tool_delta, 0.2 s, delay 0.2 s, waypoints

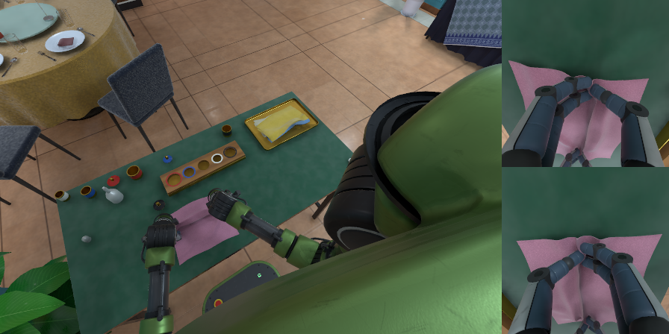R -115 886 301, 1 100 -1, 49 -1 -87, 0, tips 0 -10 143, 12 1 145, -12 0 145. L -291 887 208, 0 100 -1, -49 1 87, 0, tips 0 15 142, 12 0 141, -12 4 144. Base. Head -32 60. Camera 902, 0 87 50, 100 0 0

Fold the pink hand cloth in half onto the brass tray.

R497500483500500500500t500520489i500484491m500485492 L497500484501500500500t500484493i500506497m500513493 B500501500 E501500
